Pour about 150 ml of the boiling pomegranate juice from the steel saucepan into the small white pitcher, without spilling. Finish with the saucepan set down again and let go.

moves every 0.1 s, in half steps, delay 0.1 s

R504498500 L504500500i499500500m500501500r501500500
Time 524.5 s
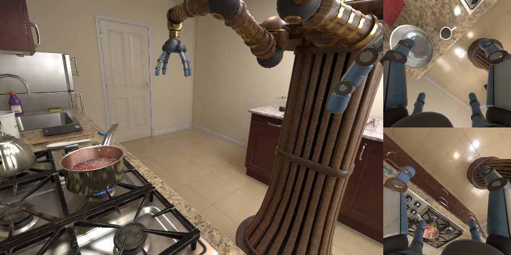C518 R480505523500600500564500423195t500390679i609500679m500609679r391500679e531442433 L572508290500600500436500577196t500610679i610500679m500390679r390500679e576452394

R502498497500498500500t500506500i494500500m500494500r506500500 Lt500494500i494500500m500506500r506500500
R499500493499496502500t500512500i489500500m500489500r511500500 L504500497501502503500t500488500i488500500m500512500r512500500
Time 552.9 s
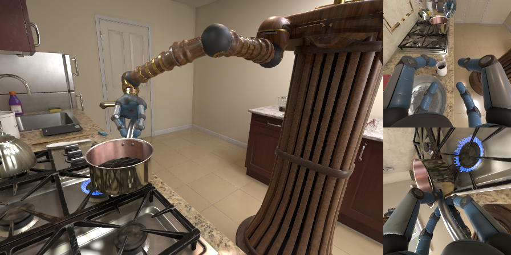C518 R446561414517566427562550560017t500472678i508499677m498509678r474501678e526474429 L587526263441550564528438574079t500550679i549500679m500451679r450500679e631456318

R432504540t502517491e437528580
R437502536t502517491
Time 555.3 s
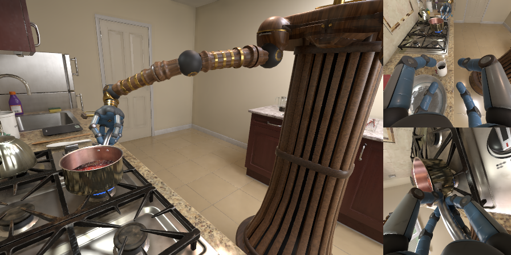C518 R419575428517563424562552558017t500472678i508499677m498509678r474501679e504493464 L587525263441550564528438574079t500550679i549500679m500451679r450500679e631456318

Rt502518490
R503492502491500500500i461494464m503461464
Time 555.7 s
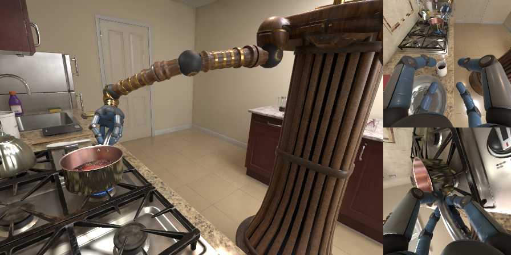C518 R419575428517563424563552558017t500472677i508499677m498509677r474501679e504493464 L587525263441550564528438574079t500550679i549500679m500451679r450500679e631456318

Ri462493464
Ri463493464m501462464
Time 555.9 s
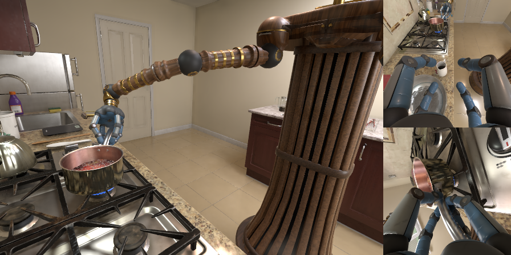C518 R419575428517563424563552558017t500472677i508499677m498509677r474501678e504492464 L587525263441550564528438574079t500550679i549500679m500451679r450500679e631456318

R503498502499500502500t500514493i470495473m500469473r519500491
R503500502502500501500t500506498i489495492m498489492r508500497
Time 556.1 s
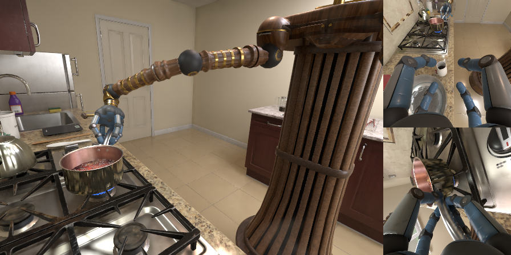C518 R419575428517564425563552558017t500472677i508499677m498508677r474501678e504492464 L587525263441550564528438574079t500550679i549500679m500451679r450500679e631456318

R504502500t500499500i504497501m497504501r500501500
R502504501500500500500i505497501m497505501r499500500
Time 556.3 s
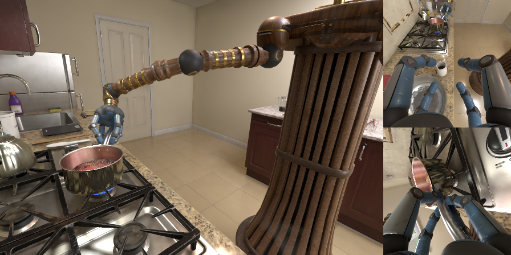C518 R419575428517565426562551559018t500472678i509499677m497510677r473502679e504492463 L587525263441550564528438574079t500550679i549500679m500451679r450500679e631456318

R502502501t500498500i505497500m497505500r499499500
R503502502501500498500t500498500r499499500
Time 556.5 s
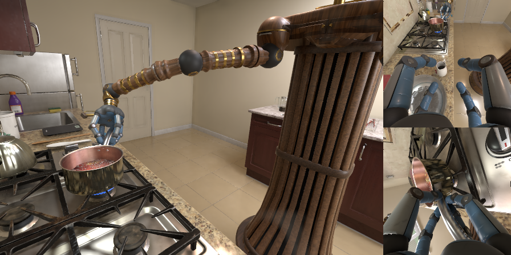C518 R419575428517565426562551559023t500470678i512497677m496513678r472502679e504492464 L587525263441550564528438574079t500550679i549500679m500451679r450500679e631456318

R503502502503500499500t500495500i506500500m501506500r496499499
R503500502503500499500t500487500i517502501m503517501r489498499
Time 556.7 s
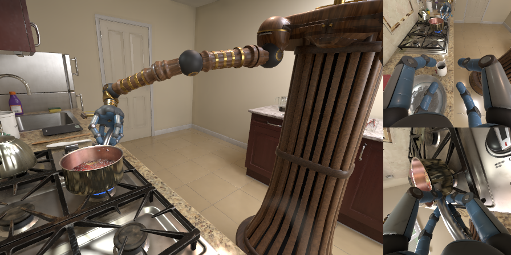C518 R419575428518565426563550559026t500469678i514496677m494514677r471502679e504493464 L587526263441550564528438574079t500550679i549500679m500451679r450500679e631456318

R503498502504500497500t500482501i528502502m503527501r482498499
R503498504504500497500t500481501i530502502m503529501r481499500
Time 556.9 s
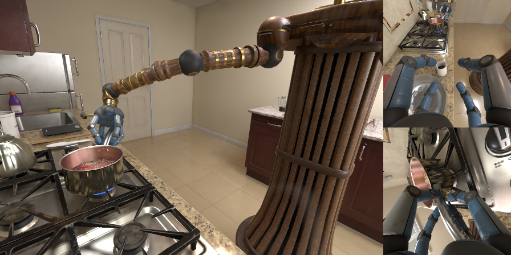C518 R419575428518566427563549560041t500462678i522497677m497522678r466501678e504492463 L587526263441550564528438574079t500550679i549500679m500451679r450500679e631456318

R503498504504500497500t500482501i527502502m502527501r482500501
Rt500487500i519501500m502519500r487500500
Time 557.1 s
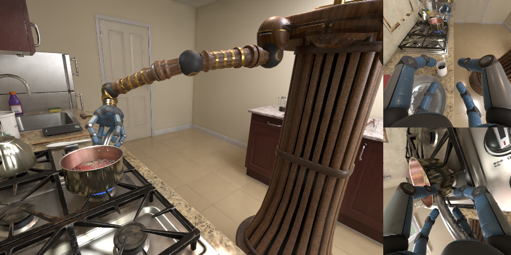C518 R419575428518567428563548561072t500449679i541498679m498541678r453500678e504493464 L587526263441550564528438574079t500550679i549500679m500451679r450500679e631456318

R503496502503500499500t500494500i511501500m501511500r494500500
Rt500500499i504501500m501504500
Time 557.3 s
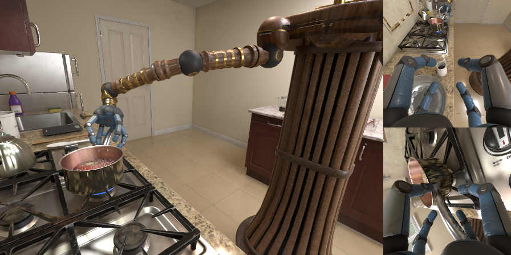C518 R419575428519568429564547561092t500441679i552499679m499552679r446500679e504493464 L587525263441550564528438574079t500550679i549500679m500451679r450500679e631456318

Rt500503500i501501500
R503492504t500504500
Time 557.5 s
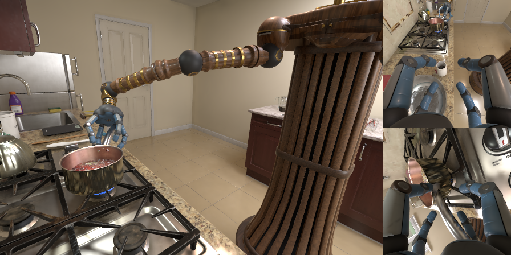C518 R419575428519568429564546562094t500441678i555499679m500555679r445500679e504492464 L587525263441550564528438574079t500550679i549500679m500451679r450500679e631456318

R502484508t500504500
R502470513
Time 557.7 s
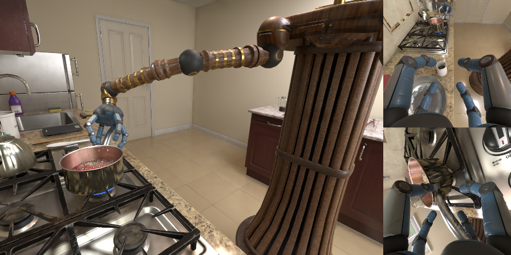C518 R419574428519568429564546562091t500443679i555500679m500555679r445500679e504492464 L587525263441550564528438574079t500550679i549500679m500451679r450500679e631456318

R502460517t500501500
R501446523
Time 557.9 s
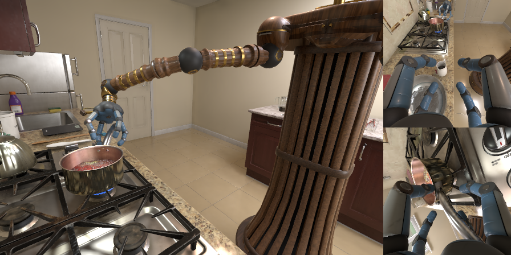C518 R419571430519568429564546561090t500445678i554500679m500555679r445500679e504490463 L587525263441550564528438574079t500550679i549500679m500451679r450500679e631456318

R500434530
R499424543
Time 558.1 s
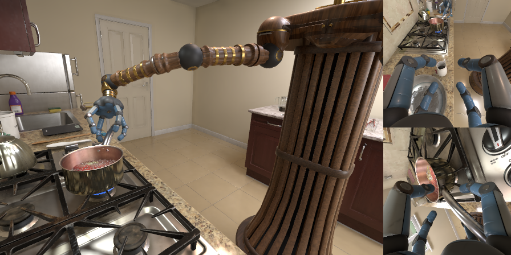C518 R418565432518568429564546561090t500445679i554500679m500555679r445500679e504487462 L587525263441550564528438574079t500550679i549500679m500451679r450500679e631456318

R497420555
R495422566
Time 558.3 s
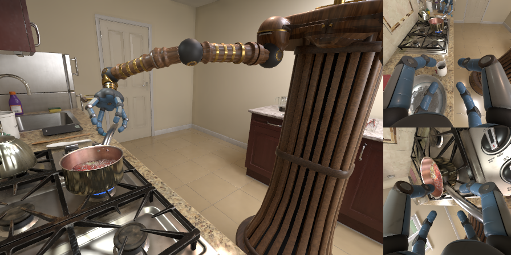C518 R418556437518568429564546561090t500445679i554500679m500555679r445500679e503482463 L587525263441550564528438574079t500550679i549500679m500451679r450500679e631456318

R495428571
R496438564
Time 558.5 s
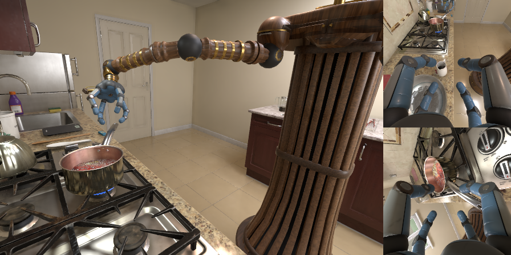C518 R417548445518568429564546561090t500445679i554500679m500555679r445500679e502477465 L587525263441550564528438574079t500550679i549500679m500451679r450500679e631456318

R499452552
R500466537
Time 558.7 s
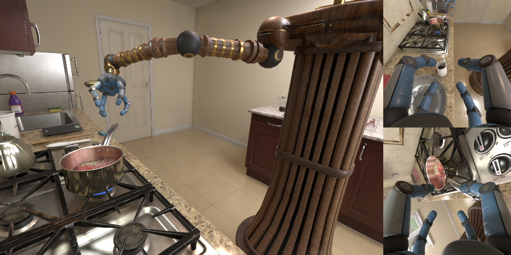C518 R416542451518568429564546561090t500445679i554500679m500555679r445500679e501473468 L587525263441550564528438574079t500550679i549500679m500451679r450500679e631456318

R501478523
R500488512e492498523
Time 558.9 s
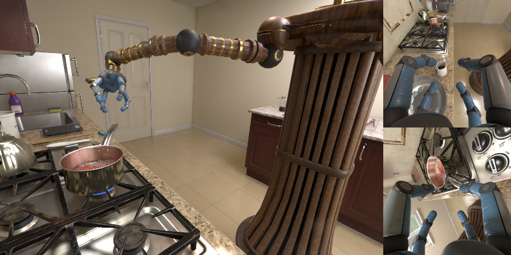C518 R416539455519568429564546562090t500445679i554500679m500555679r445500679e501471471 L587525263441550564528438574079t500550679i549500679m500451679r450500679e631456318

hold
hold
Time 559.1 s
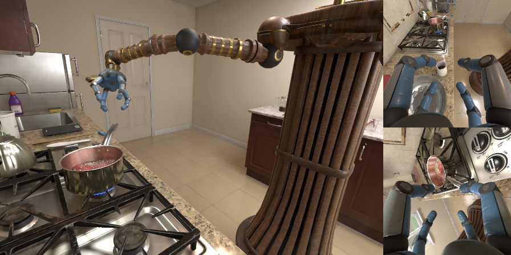C518 R416538455519568429564546562090t500445679i554500679m500555679r445500679e500470472 L587526263441550564528438574079t500550679i549500679m500451679r450500679e631456318

hold
hold
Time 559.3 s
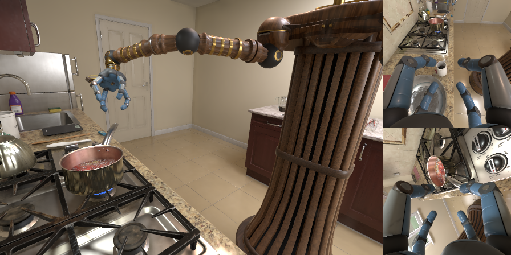C518 R416538455519568429564546562090t500445679i554500679m500555679r445500679e500470473 L587525263441550564528438574079t500550679i549500679m500451679r450500679e631456318

hold
R504498500
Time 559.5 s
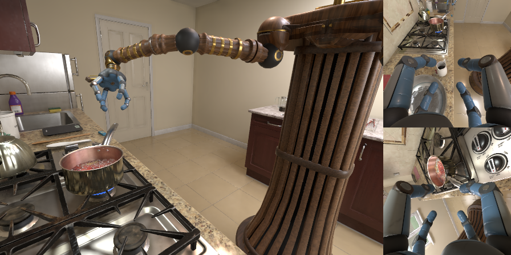C518 R416538455519568429564546562090t500445679i554500679m500555679r445500679e500470473 L587525263441550564528438574079t500550679i549500679m500451679r450500679e631456318

R505498498
R505498498
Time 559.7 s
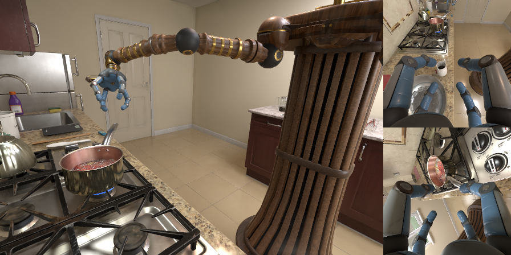C518 R416538455519568429564546562090t500445679i554500679m500555679r445500679e500470472 L587525263441550564528438574079t500550679i549500679m500451679r450500679e631456318

hold
hold
